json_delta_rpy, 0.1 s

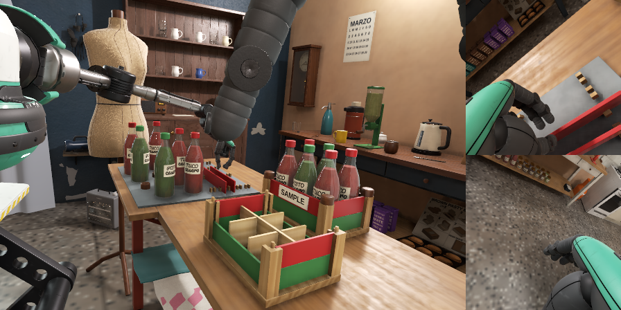R 354 -423 359, 0 1 -100, 94 -35 -1, 96, tips 15 -12 123, 21 106 124, 4 106 125, -13 107 122, -28 104 102. L 594 574 85, -12 -3 -99, -98 -16 12, 13, tips 15 -33 125, 24 -61 126, 6 -61 125, -10 -40 66, -22 -39 59. Base. Camera 262 -520 368, 31 93 -21, 95 -31 6

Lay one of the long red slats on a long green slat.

{"left": {"position": {"x": 0.1, "y": 0.1, "z": -5.7}}}
